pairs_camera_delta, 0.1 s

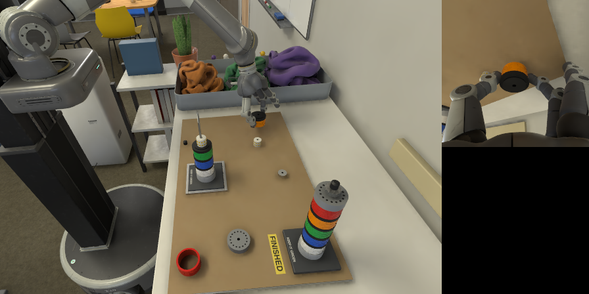R 140 -116 954, 26 81 52, 58 -56 59, 49, tips 0 -39 175, 30 101 174, 0 34 178, -30 104 172. Base. Camera 626, -5 -74 -67

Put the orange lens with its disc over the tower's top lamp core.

position x=-22 y=-7 z=-45 rotation rx=+0.4 ry=-1.4 rz=-1.5 grip=-15 thumb thumb_x=+0 thumb_y=+14 thumb_z=-3 index index_x=+0 index_y=-2 index_z=+1 middle middle_x=+0 middle_y=-21 middle_z=-6 ring ring_x=+0 ring_y=-2 ring_z=+1 | base forward=+0 left=+0 turn_left=+0.0
